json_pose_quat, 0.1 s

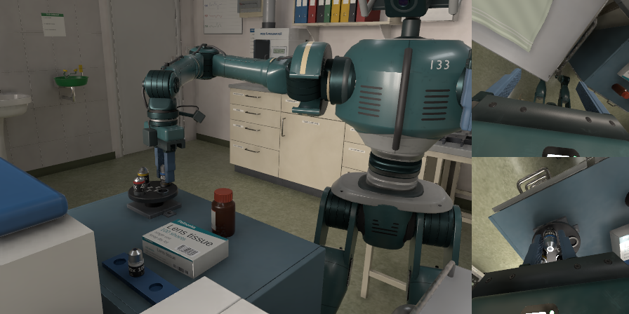R 299 -488 72, 2 0 -100, 50 87 1, 31. L 484 133 284, 0 0 -100, 0 -100 0, 110. Base. Camera 1029 -10 381, -88 -36 -30, -38 92 0
{"right": {"position": [0.299, -0.488, 0.072], "rotation": [0.009, 0.259, 0.966, 0.001], "gripper": 0.031}, "left": {"position": [0.484, 0.133, 0.284], "rotation": [0.000, -1.000, 0.000, 0.000], "gripper": 0.110}, "base": [0.000, 0.000, 0.000]}

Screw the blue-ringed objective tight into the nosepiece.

{"right": {"position": [0.299, -0.489, 0.072], "rotation": [0.009, 0.267, 0.964, 0.001]}}
